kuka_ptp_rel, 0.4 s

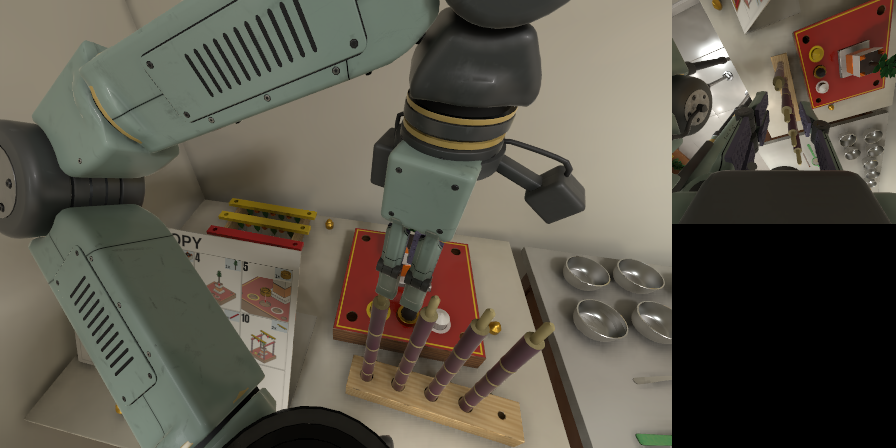R joints -34 111 36 127 37 112 20, 391 -137 1106, 1 -1 -100, 71 -71 1, 40. Torso joints 612. Base. Head -14 44. Camera 235 -20 1345, 69 -18 -70, -25 -97 0

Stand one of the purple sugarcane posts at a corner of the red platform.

PTP_REL {A1 -1.14, A2 -0.89, A3 -0.42, A4 1.10, A5 -0.14, A6 0.07, A7 0.33}
